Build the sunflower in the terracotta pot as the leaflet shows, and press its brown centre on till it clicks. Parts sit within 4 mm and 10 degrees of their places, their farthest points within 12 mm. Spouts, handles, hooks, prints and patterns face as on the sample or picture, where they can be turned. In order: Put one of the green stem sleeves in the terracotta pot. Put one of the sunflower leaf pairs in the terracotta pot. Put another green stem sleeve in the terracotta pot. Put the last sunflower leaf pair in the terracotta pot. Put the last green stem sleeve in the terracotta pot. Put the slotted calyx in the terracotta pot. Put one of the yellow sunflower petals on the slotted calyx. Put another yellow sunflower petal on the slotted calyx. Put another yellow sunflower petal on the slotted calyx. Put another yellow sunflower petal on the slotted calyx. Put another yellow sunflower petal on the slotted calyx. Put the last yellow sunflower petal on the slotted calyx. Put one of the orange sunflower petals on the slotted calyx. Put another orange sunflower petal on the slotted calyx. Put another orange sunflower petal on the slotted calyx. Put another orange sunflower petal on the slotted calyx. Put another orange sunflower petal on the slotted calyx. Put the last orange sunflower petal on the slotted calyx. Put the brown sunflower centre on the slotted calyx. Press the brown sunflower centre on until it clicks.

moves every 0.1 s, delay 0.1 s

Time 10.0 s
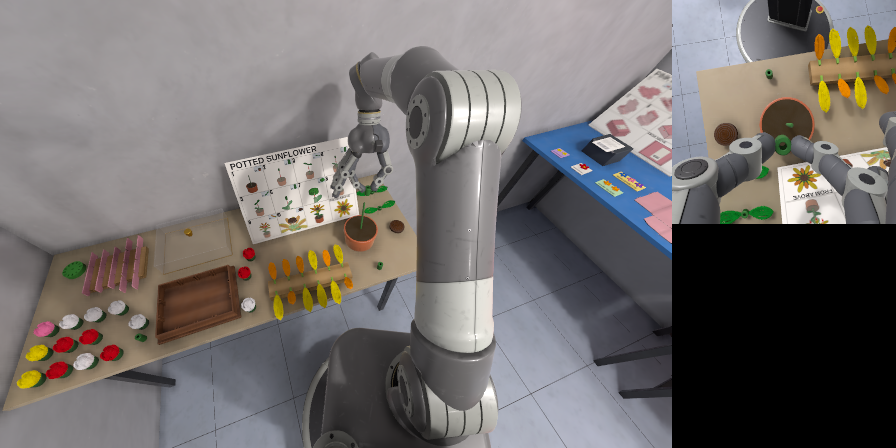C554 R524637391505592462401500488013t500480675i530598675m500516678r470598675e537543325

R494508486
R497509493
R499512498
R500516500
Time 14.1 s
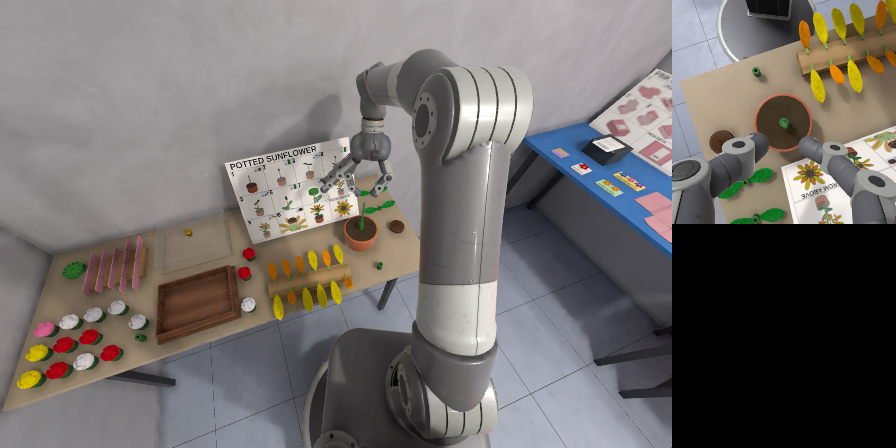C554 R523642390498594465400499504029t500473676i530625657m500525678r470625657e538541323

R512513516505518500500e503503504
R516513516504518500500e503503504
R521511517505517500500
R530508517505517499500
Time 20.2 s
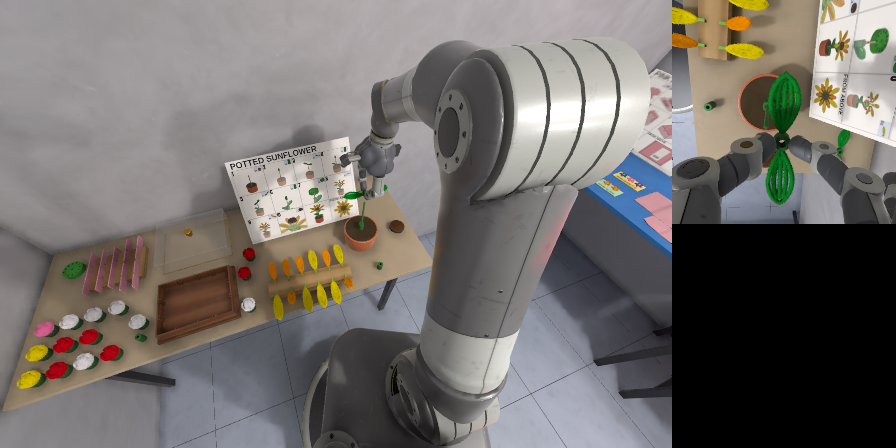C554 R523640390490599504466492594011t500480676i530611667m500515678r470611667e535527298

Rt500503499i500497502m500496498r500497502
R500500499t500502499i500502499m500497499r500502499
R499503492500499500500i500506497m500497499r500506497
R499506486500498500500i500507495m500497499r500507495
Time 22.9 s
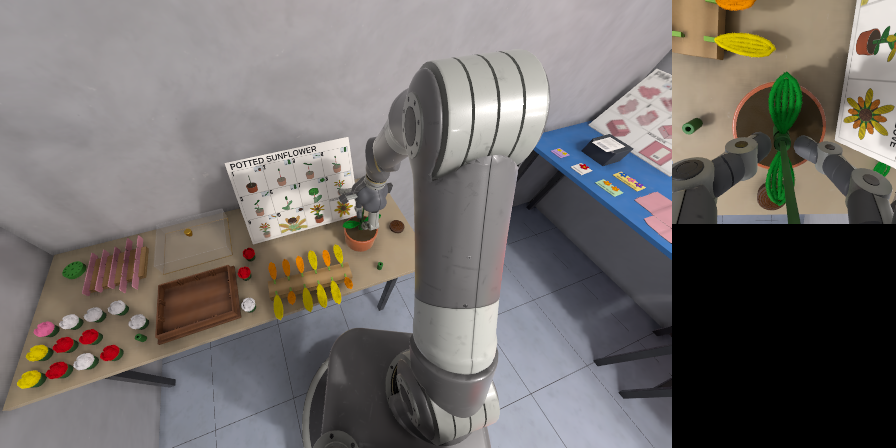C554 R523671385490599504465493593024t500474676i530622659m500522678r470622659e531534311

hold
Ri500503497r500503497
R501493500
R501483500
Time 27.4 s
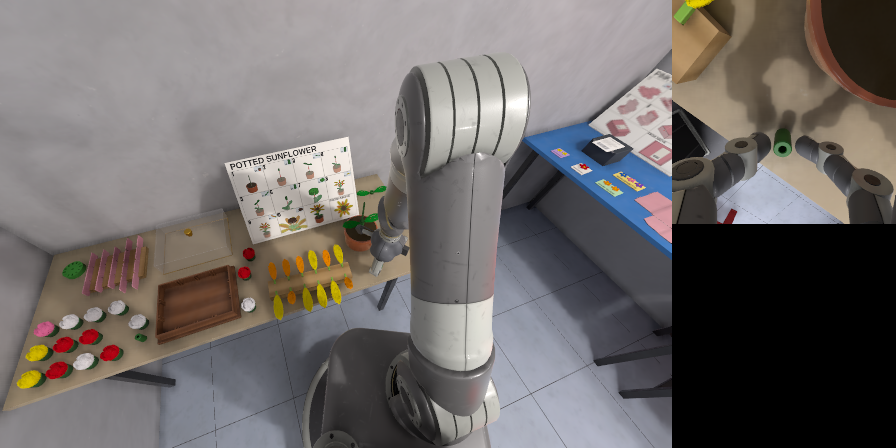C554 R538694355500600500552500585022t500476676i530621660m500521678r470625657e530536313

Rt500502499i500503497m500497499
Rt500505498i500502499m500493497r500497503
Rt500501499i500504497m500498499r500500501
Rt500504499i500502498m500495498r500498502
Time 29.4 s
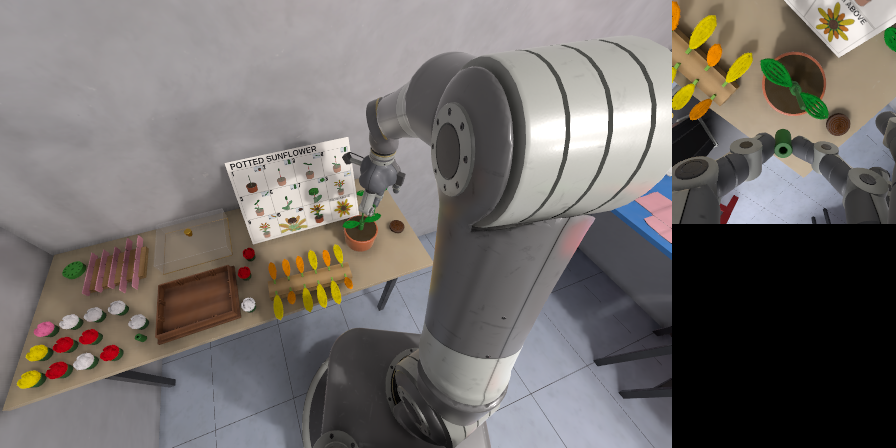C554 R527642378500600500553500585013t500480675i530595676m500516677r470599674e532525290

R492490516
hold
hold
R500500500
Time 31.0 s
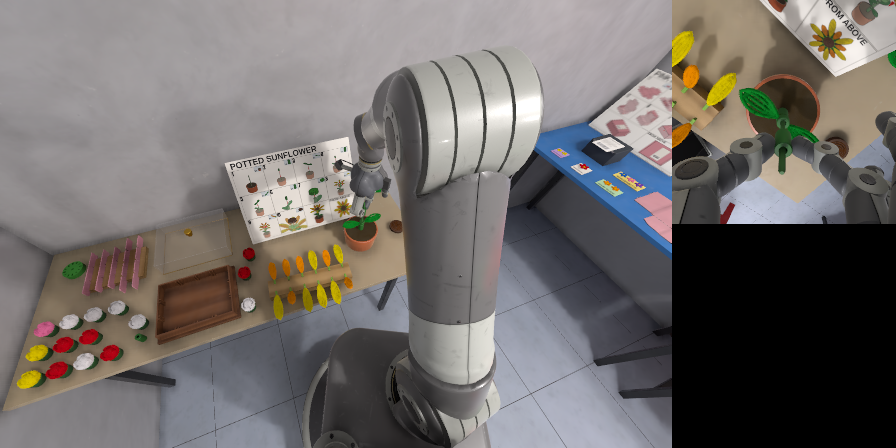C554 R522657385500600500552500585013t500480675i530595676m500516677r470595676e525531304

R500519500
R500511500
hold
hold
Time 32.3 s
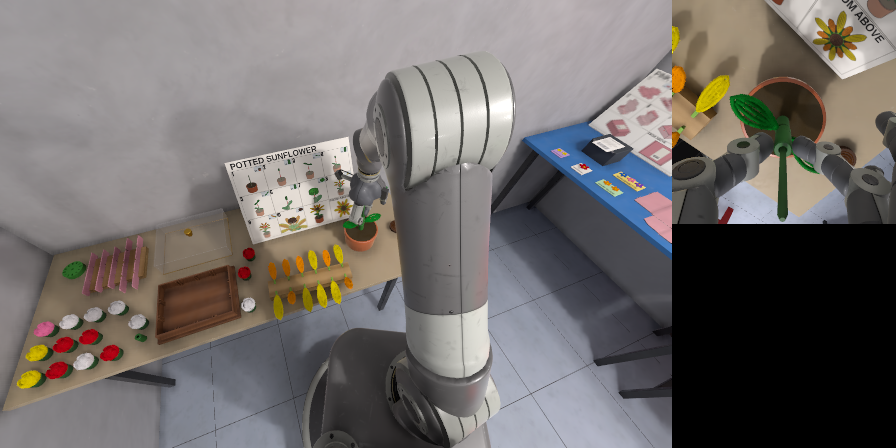C554 R522666385500600500552500585017t500478675i530595676m500518677r470595676e524534308

Ri500517490m500504500r500520488
Ri500516489r500516489
Ri500514490r500513490
R500494500r500509493
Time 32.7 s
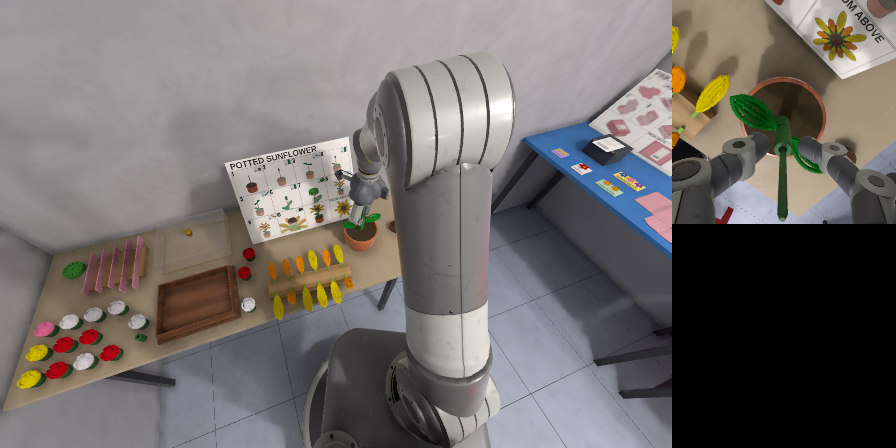C554 R522666385500600500552500585027t500473675i530611667m500524678r470613666e524534308

R500483500i500506495
R500471500i500502498r500502498
R501462500i500502498r500501499
R501458500i500504496r500501499
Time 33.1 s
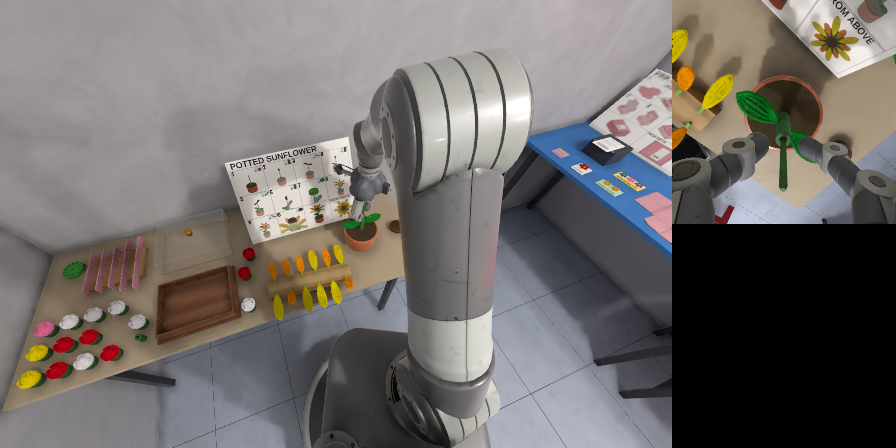C554 R522659385500600501552500585028t500473675i530622660m500524678r470623658e525532304

R500457501499501500500
R500466504499506500500
R500480507499513500500i500503497e495500498
R501492510499517500500
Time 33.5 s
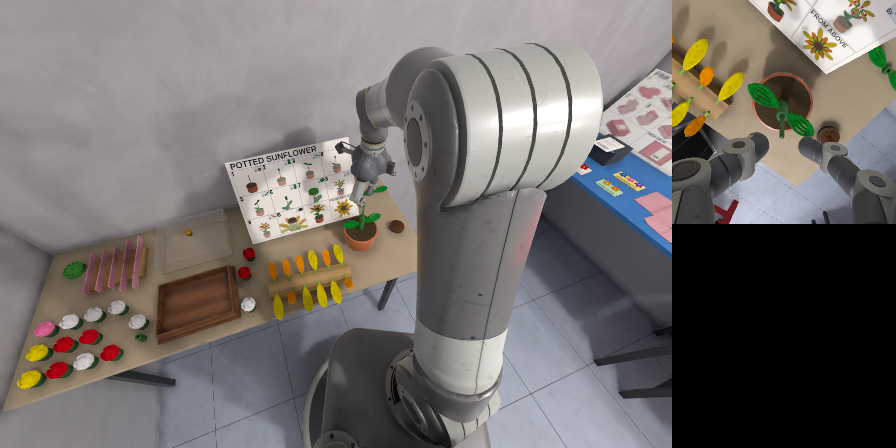C554 R523641386500600501556500583028t500473675i530622660m500524678r470624657e529528297

R501498512500517499500
R503501511500518500500
R503503511500518500500i500503497
R502504512500518500500
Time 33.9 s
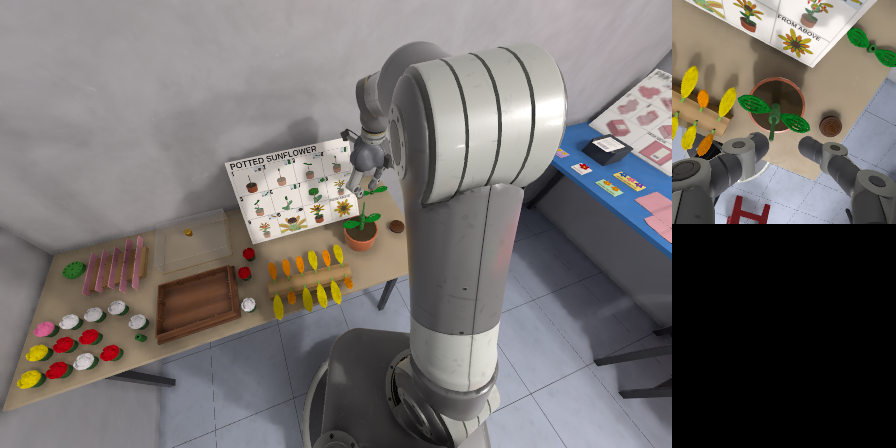C554 R523639390500600500576500565028t500473675i530621660m500525678r470624657e525530300

R502505512500518500500
R503505511500518500500i500503497
R504506511501518500500
R504507512501517500500i500503497
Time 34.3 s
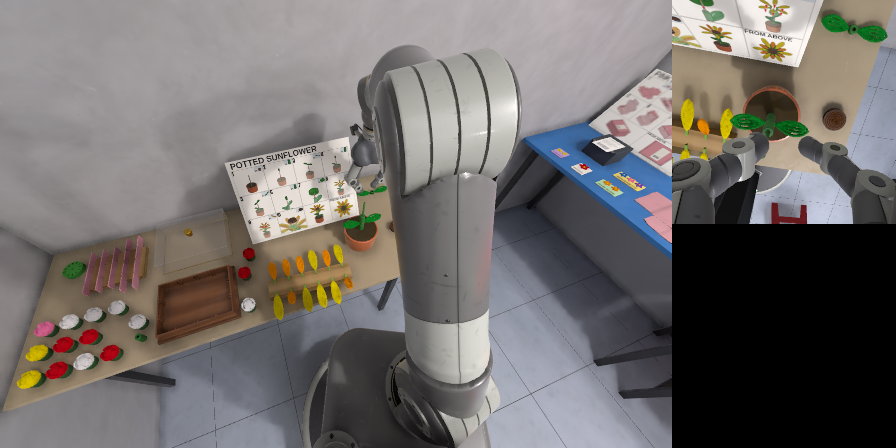C554 R524641395500600499591500542028t500473675i530620661m500525678r470624657e522533305

R505509513500517500500i500503497
R506510513500518500500i500503497
R507511513500518500500i500507494
R508513514501518500500
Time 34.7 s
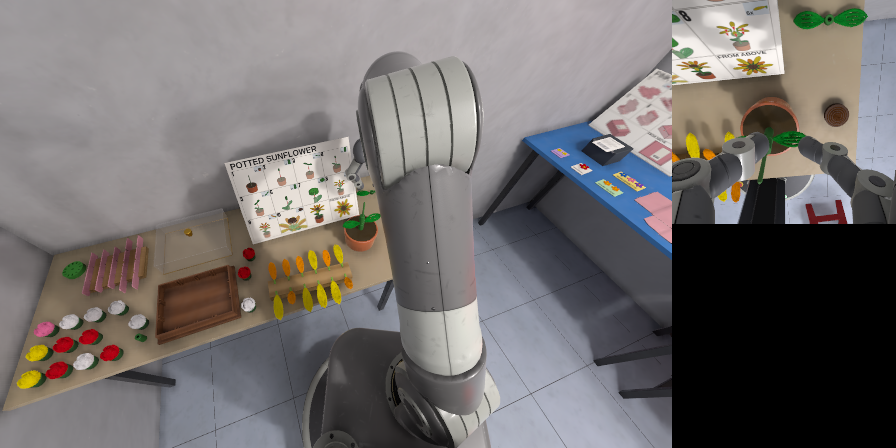C554 R526644400500600499598500519028t500473675i530618663m500525678r470624657e520537311

R508515515501518500500i500508493
R508516516500518500500i500503497
R508516517500518500500
R509517517501518500500
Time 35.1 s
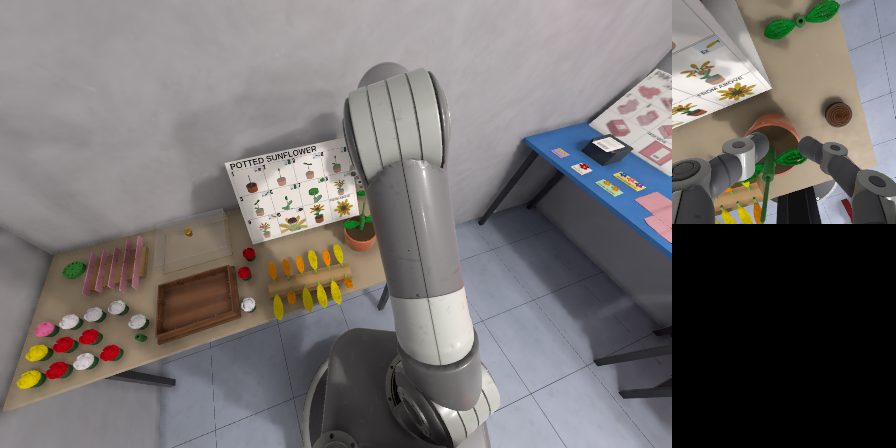C554 R530651408500600500599500487028t500473675i530625657m500524678r470624657e517542318

R509518518501517500500
R508518519501517500500
R507518520500518500500
R506517520500518500500
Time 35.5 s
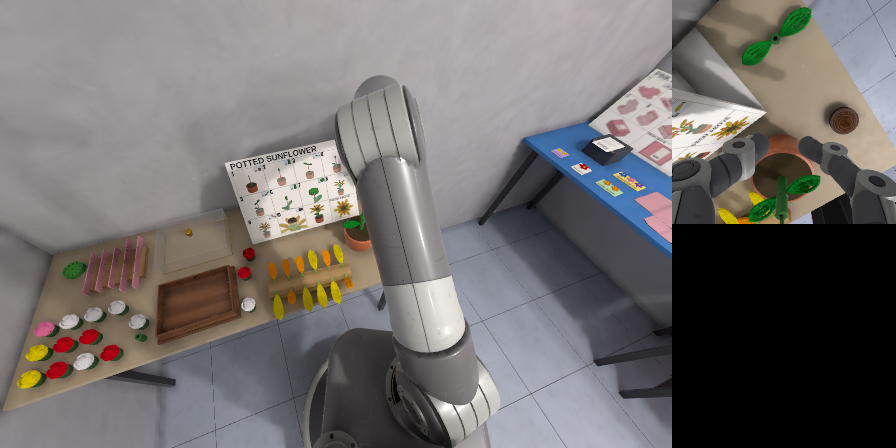C554 R533659416500600500592500461028t500473675i530625657m500524678r470624657e515551327

R506516520501518500500
R505516520501518500500
R504516521501518500500
R504516521501518500500
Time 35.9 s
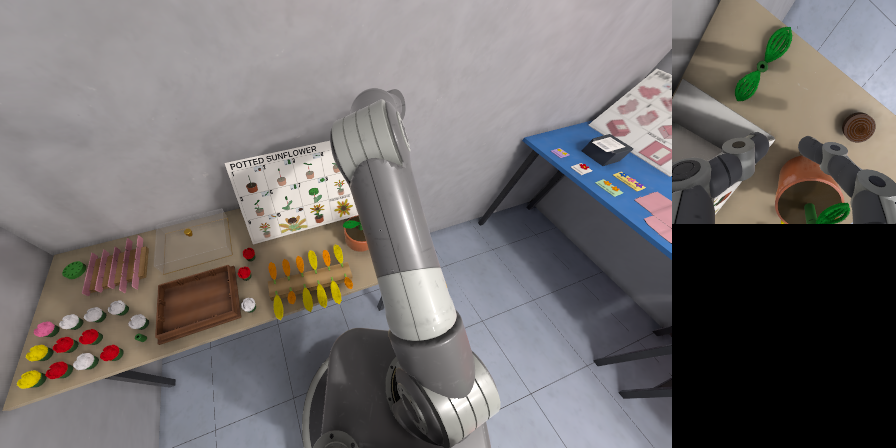C554 R536667425500600500577500437028t500473675i530625657m500525678r470624657e514561336

R504516521501517500500
R504516521500517500500
R503517521500518500500
R503517519501518500500
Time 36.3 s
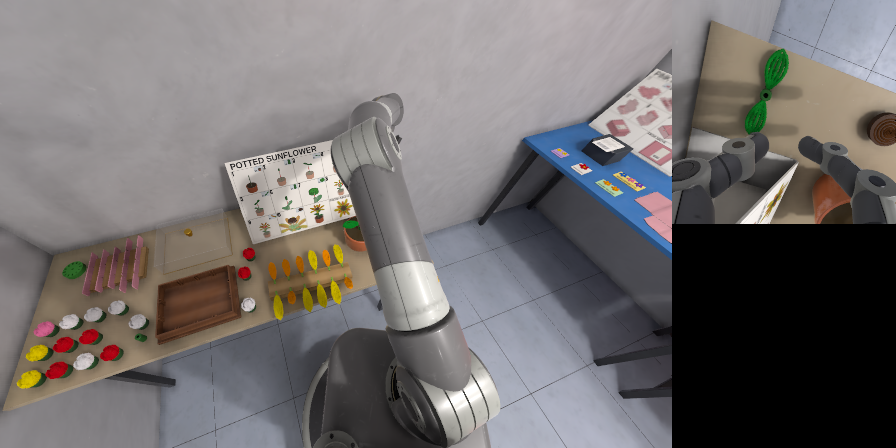C554 R537673433500600500560500420028t500473675i530625657m500525678r470624657e514573344

R502517517501517500500
R502517514501514500500
R502516510501511500500
R501510505501507500500
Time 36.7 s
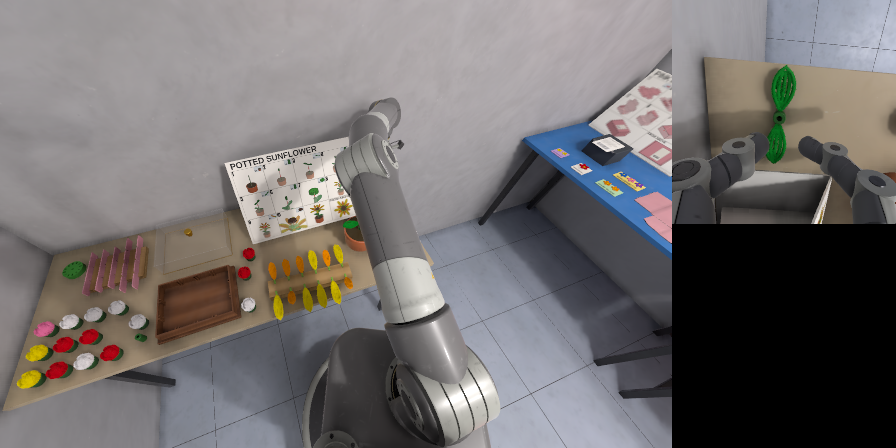C554 R538681442500600499535499406028t500473675i530625657m500525678r470624657e516585350

hold
hold
hold
hold
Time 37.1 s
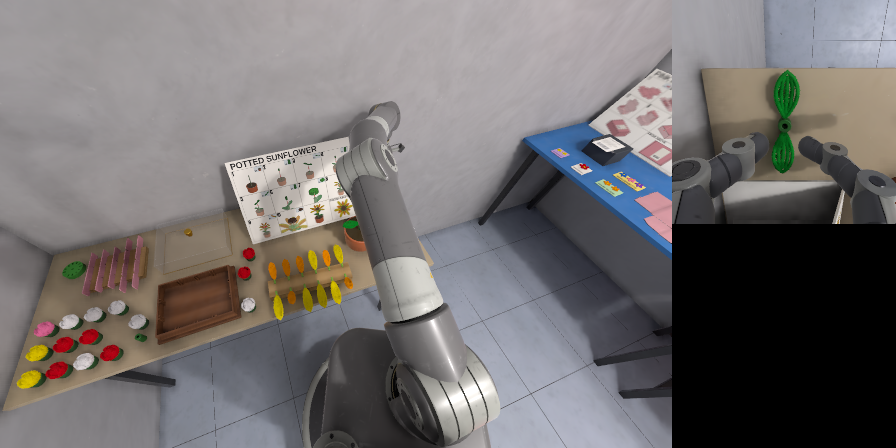C554 R538684443500600500529500404028t500473675i530625657m500525678r470624657e516587351

R500508499500501500500
R500515499
R500521499500502500500
R500521498
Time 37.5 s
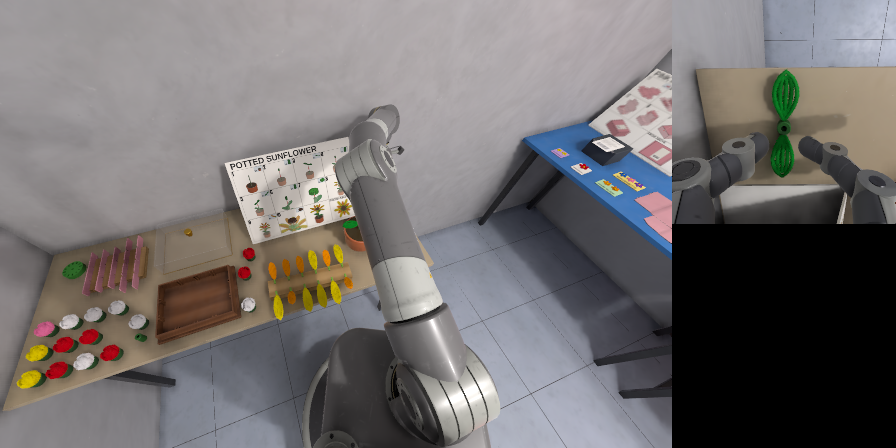C554 R538686443500600500528500404028t500473675i530625657m500525678r470624657e516588351

R500519498500501500500
R500514500
R500507501
hold
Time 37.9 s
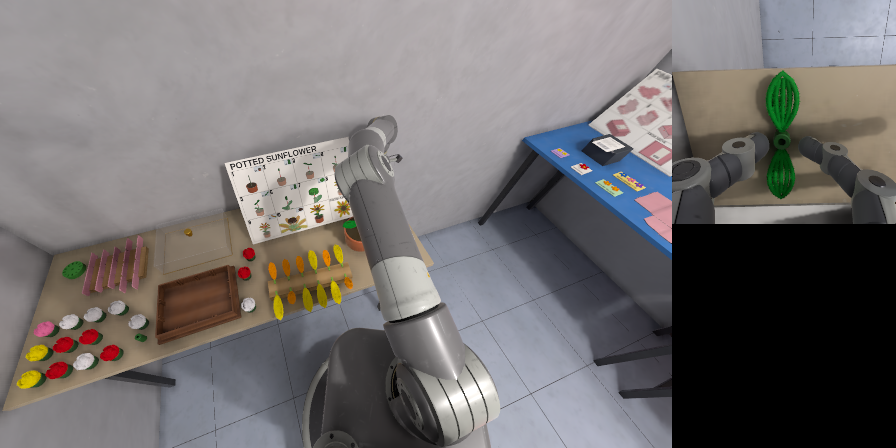C554 R538696442500600500526500403028t500473675i530625657m500525678r470624657e516593352

hold
Rt500503500m500497500
Rt500504500m500496500
hold
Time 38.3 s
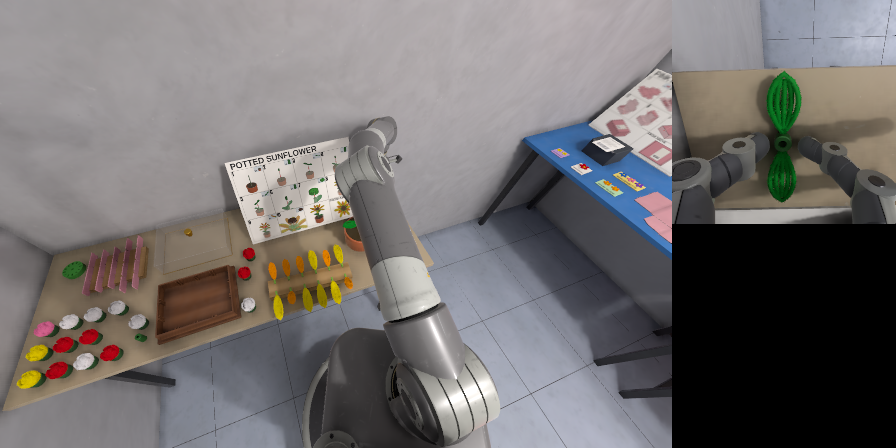C554 R538696442500600500526500403026t500474675i530625657m500523678r470624657e516593352

Rt500504500m500496500
Rt500504500m500496500
Rt500504500
Rt500501500i500499501
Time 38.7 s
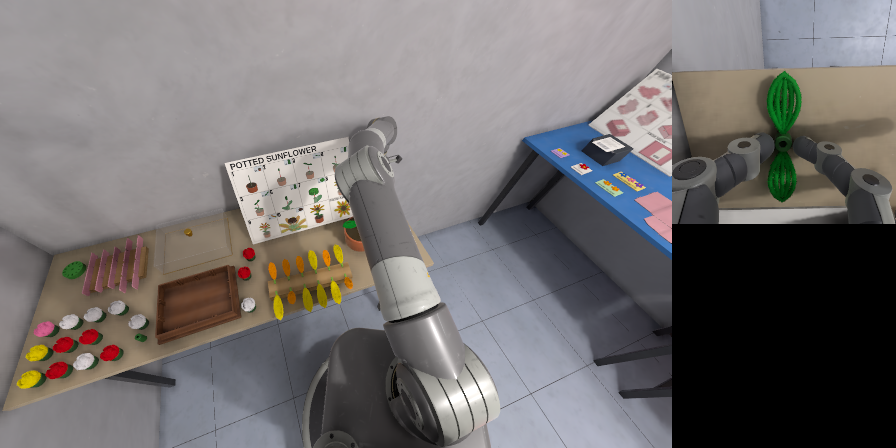C554 R538696442500600500526500403017t500479675i530625657m500519678r470624657e516593352

Rt500504499i500494505m500493498r500495504
Rt500507498i500493506m500489496r500493506
Ri500492506r500492506
R500498500t500507498i500492506m500490497r500492506
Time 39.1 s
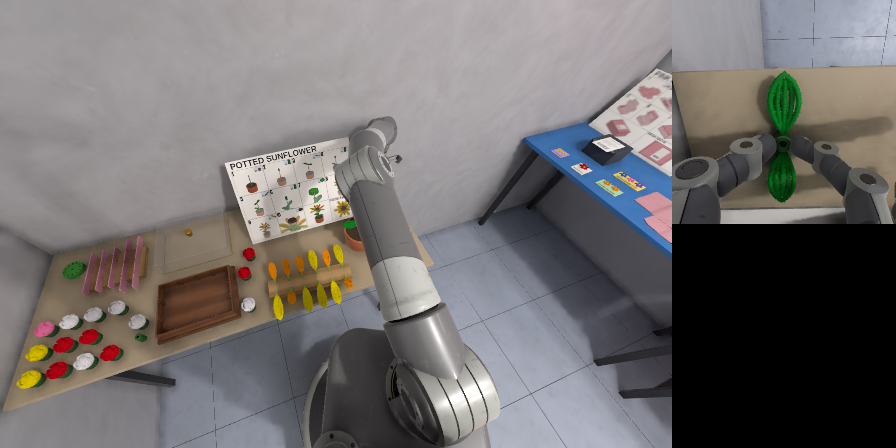C554 R538696442500600500526500403012t500480675i530619661m500516677r470619661e516593352

R500490500500499500500i500492506r500492506
R500482499500497500500i500492505r500492505
R500481498500492500500i500492505r500492505
R500486497500486500500i500492505r500492505
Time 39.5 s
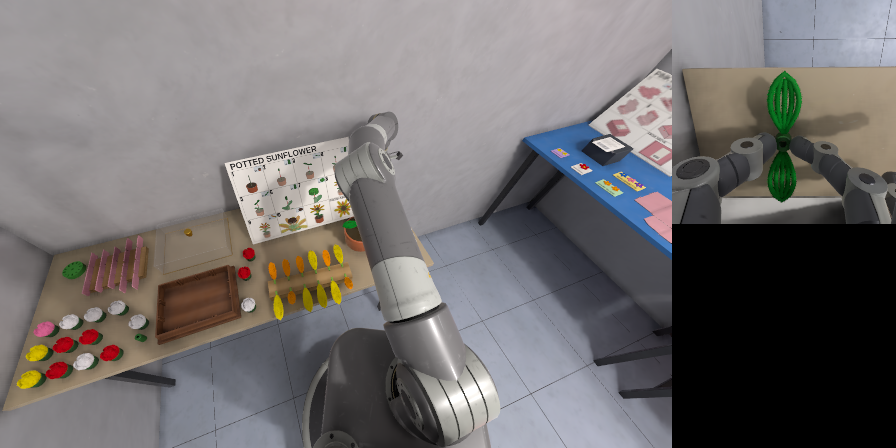C554 R538692442500600500528500404012t500481675i530611667m500516678r470611668e516590352

R500490495500483500500i500492505r500492505
R500491493499482500500i500492505m500491497r500492505
R499489491499482500500i500493504m500492497r500493504
R500488488500482500500
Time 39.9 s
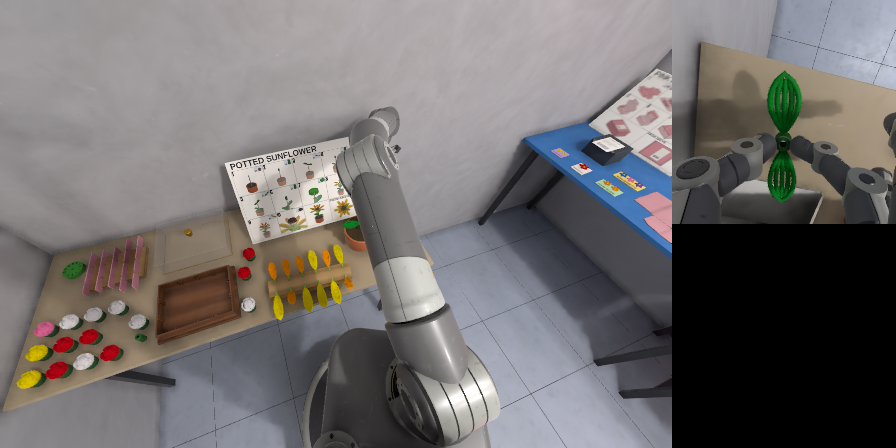C554 R538687440500600500550500414012t500481676i530601673m500516678r470601674e516584350

R500486485500482500500t500506498r500498501
R501483483500482500500
R501480480499482500500
R501477477499482500500
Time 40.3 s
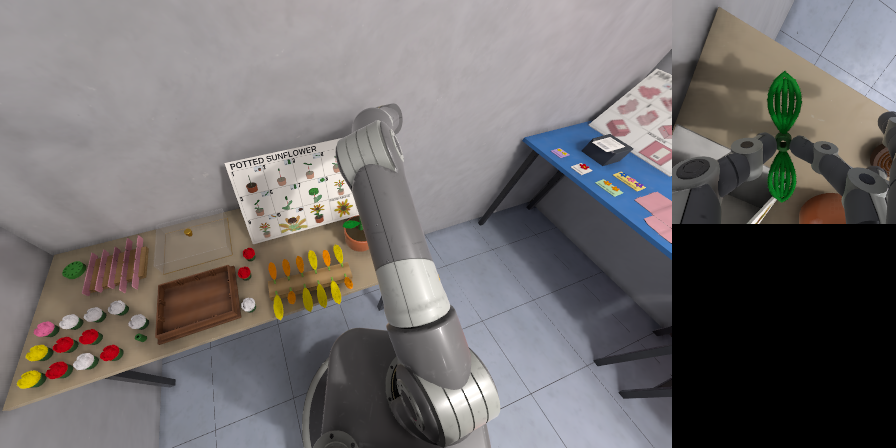C554 R538680433500600500575500434012t500481676i530597676m500516678r470597676e516574345

R500474474499482500500i500499500r500499500
R500472472500482500500m500493497
R500469470500482500500i500499500r500499500
R500468468499482500500i500498500r500498500
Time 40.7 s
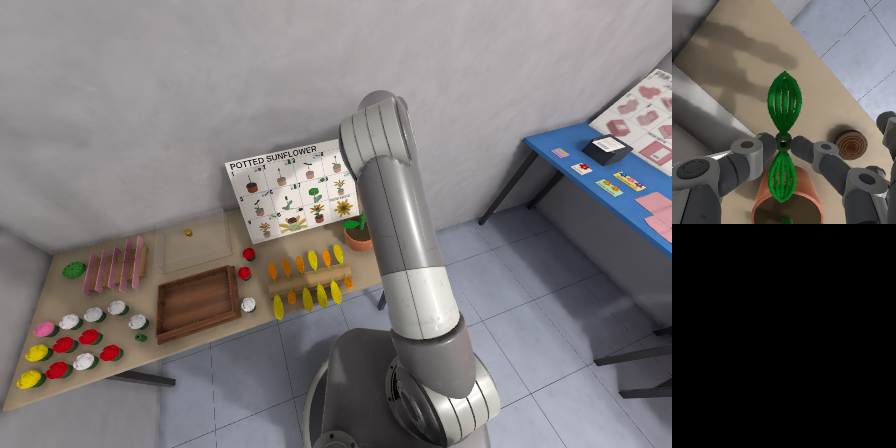C554 R538670423500600501589500454012t500481676i530596676m500516678r470596676e516559335

R499468467498482500500m500491497e503468469
R498468466499482500500t500507497m500490496e504469467
R496468465499482500500
R495469465499482500500
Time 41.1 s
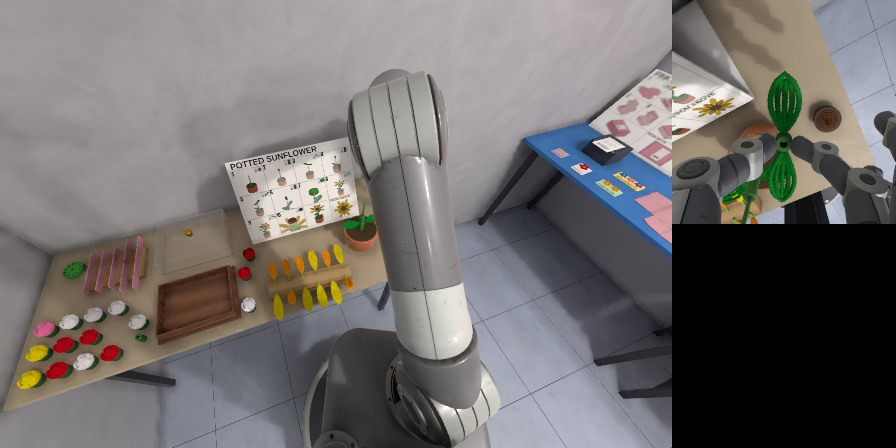C554 R538656408500600501598500481012t500481675i530594676m500516677r470594676e519544321

R492472467499482500500
R490476468499482500500
R487481469498482499500
R485487473498484499500
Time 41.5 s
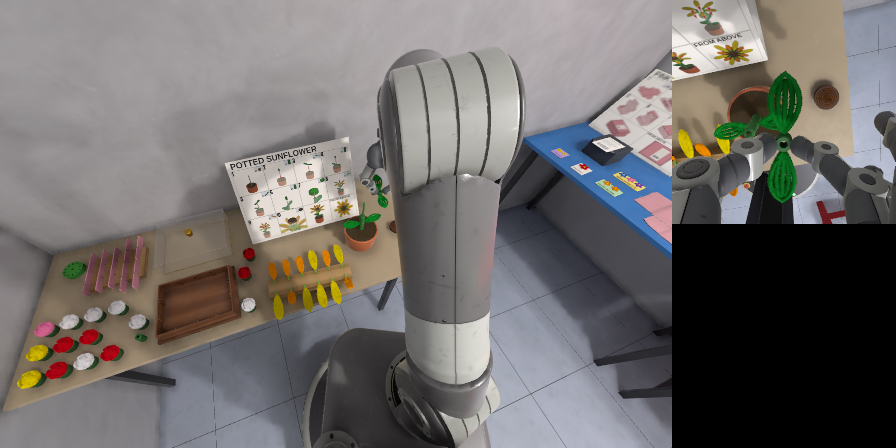C554 R535644393499600501600500509012t500481675i530594676m500516677r470594676e524532304

R487495481499487500500
R491500488499491500500
R496501494499496500500
hold
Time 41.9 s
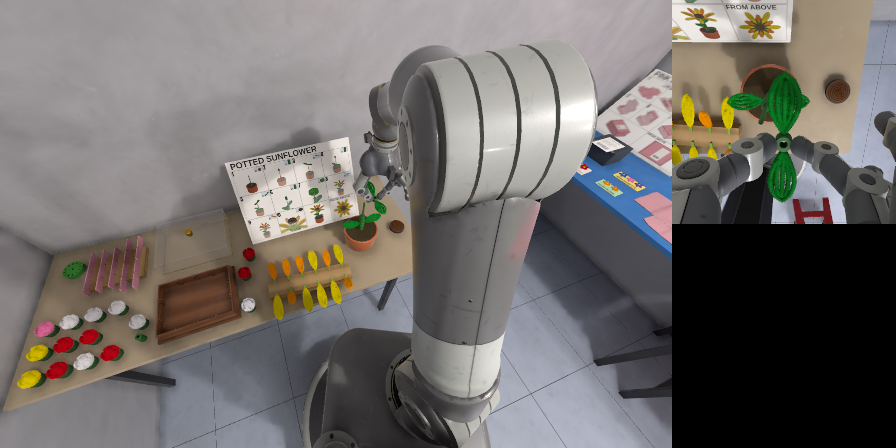C554 R529640384500600500596500530012t500481675i530594676m500516677r470594676e527528295

hold
hold
R491502502500499500500
R483505503500498500500
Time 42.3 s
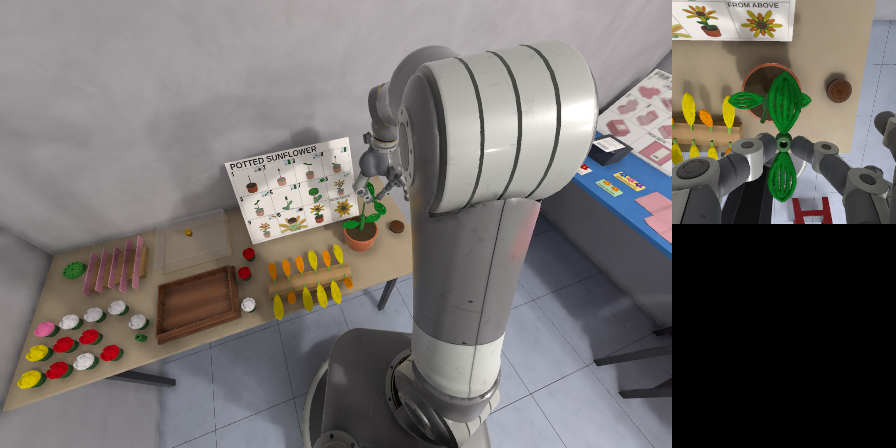C554 R529641384500600499596500530012t500481675i530594676m500516677r470594676e526528295

R483507502500498500500
R489508501
R496509501
R499511501
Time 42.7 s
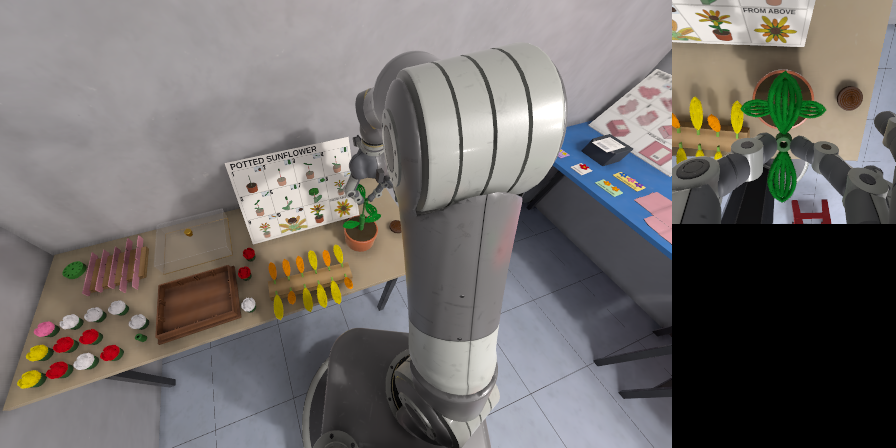C554 R523644384500600499595500532012t500481675i530594676m500516677r470594676e524529297

R500518500
R500524499
R500527500
R500526500
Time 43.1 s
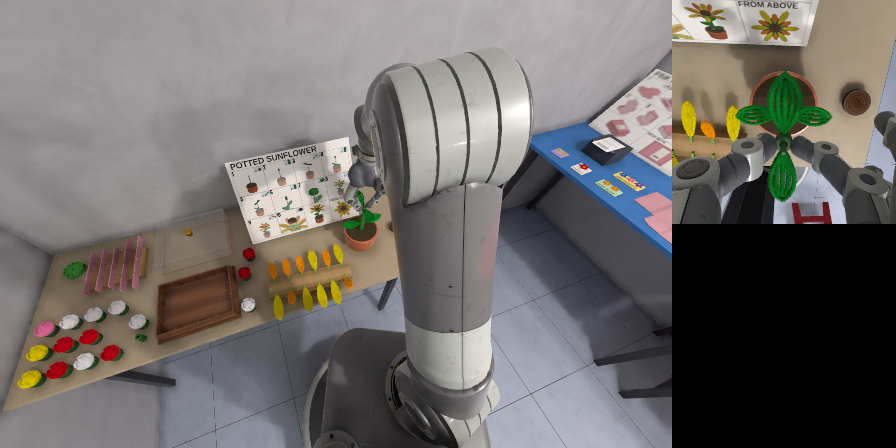C554 R523653384500600499595500532012t500481675i530594676m500516677r470594676e522531301

R500521500
R501514500
R500506500
R500501499
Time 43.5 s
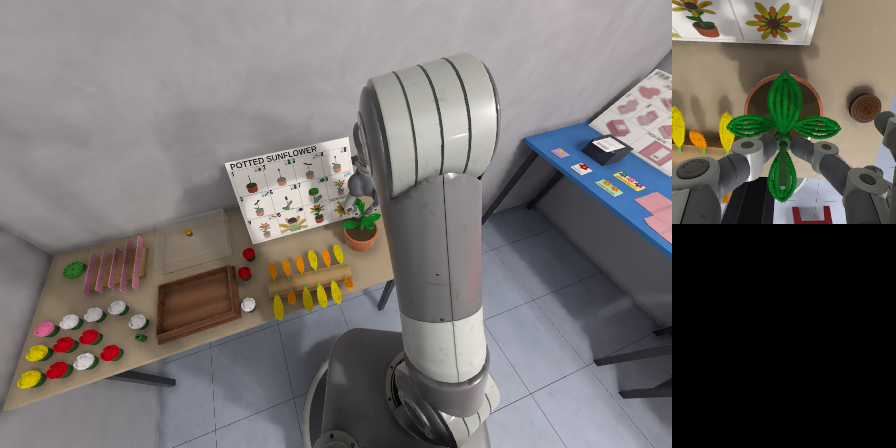C554 R523661385500600499595500532012t500481675i530594676m500516677r470594676e520533305

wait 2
Rt500505498m500492497
Rt500502499m500497499
Rt500499500m500501500
Rt500498500m500502500
Rt500497500m500503500
Rt500495500m500504500
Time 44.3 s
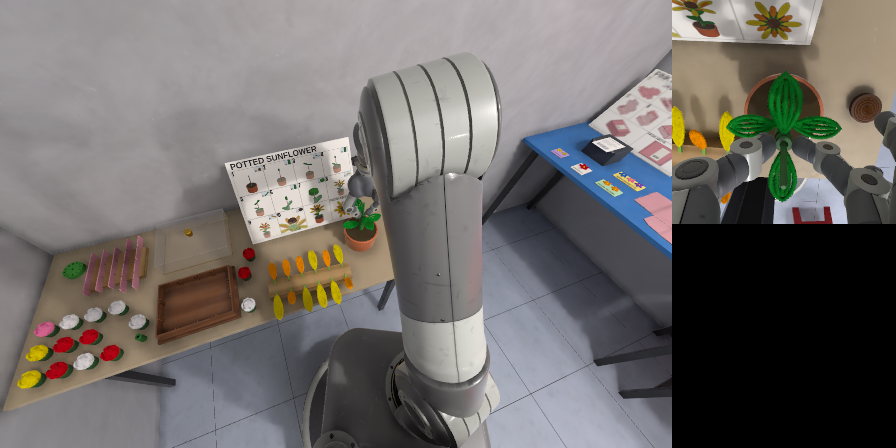C554 R523661384500600499595500532015t500480675i530594676m500518678r470594676e520533305

Rt500493500i500514493m500506500r500514493
Ri500517491r500517491
Ri500521488r500521488
Ri500514490r500515490
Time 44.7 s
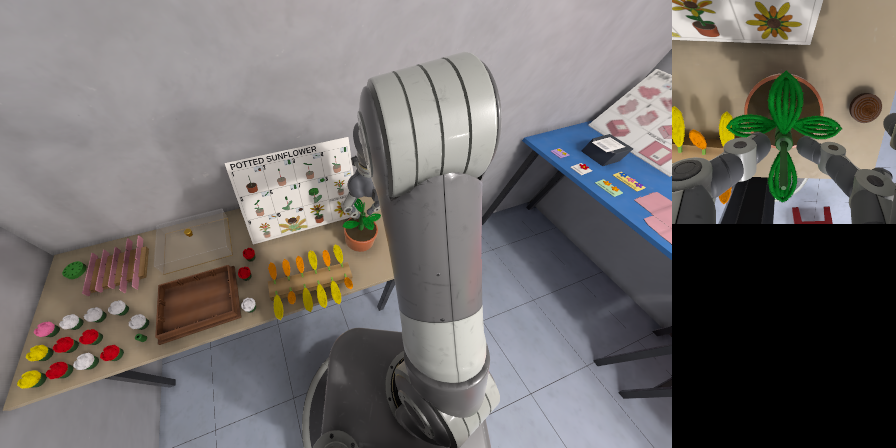C554 R523661384500600499595500532025t500475675i530601673m500523678r470601673e520533305

R500498500t500499501i500512491m500501501r500512491
R500488500i500509493r500508493
R500475500i500506496m500501500r500506495
R500464500i500503498
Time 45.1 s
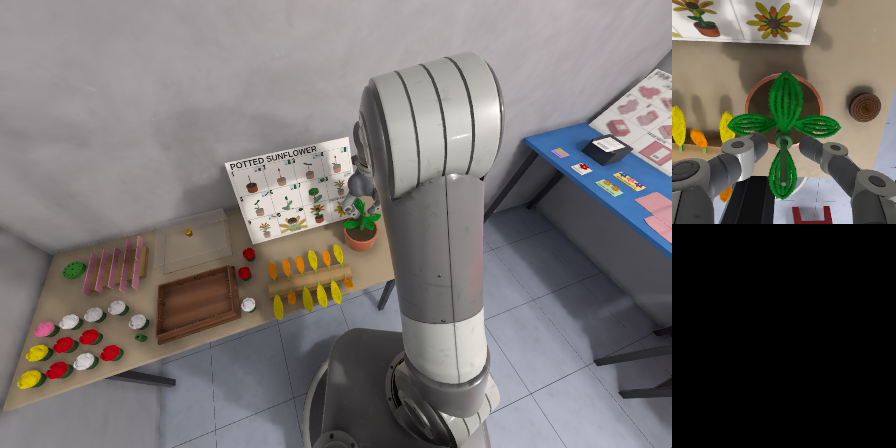C554 R523659384500600499595500532030t500472676i530622659m500525678r470621660e521533304

R498460499500499500500
R488463494
R476470487500498500500
R463484479500497499500
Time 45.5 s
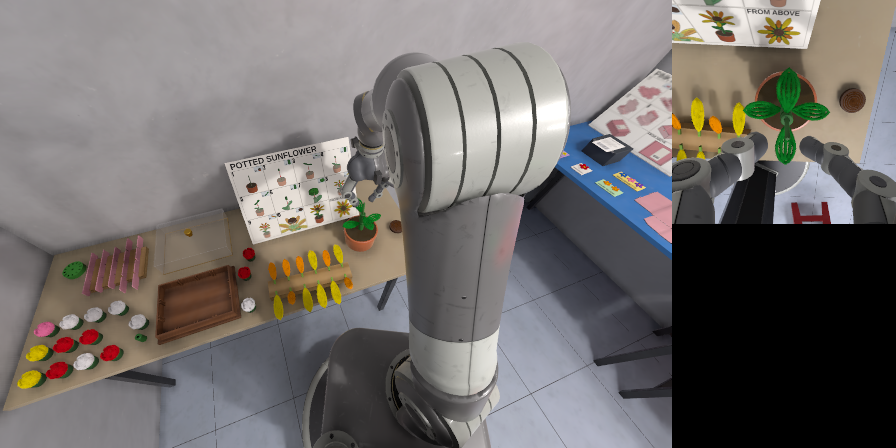C554 R520643383500600500595500533031t500472676i530624657m500526678r470625657e524528295

R455496475500497499500
R452504475500496499500
R452507474500496499500
R454509474500496499500
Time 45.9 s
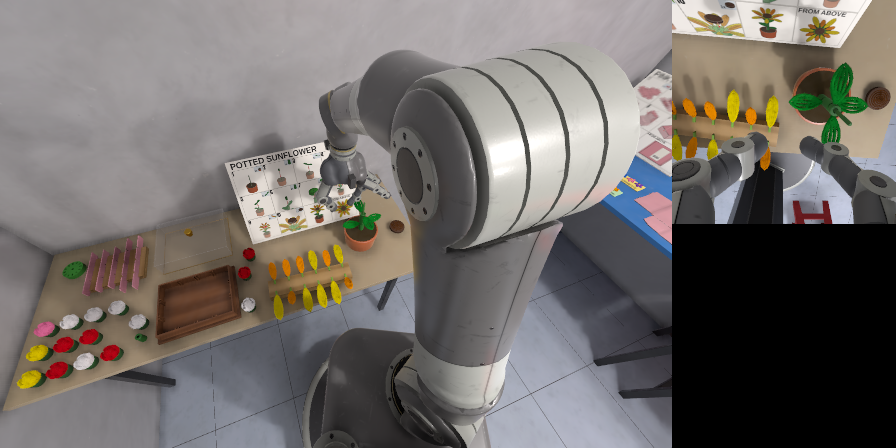C554 R502639373501600501593499537031t500472676i530625657m500526678r470625657e524526287

R453510475501495500500
R453512475501494500500
R454513475501494499500
R454514475501494499500e481505495
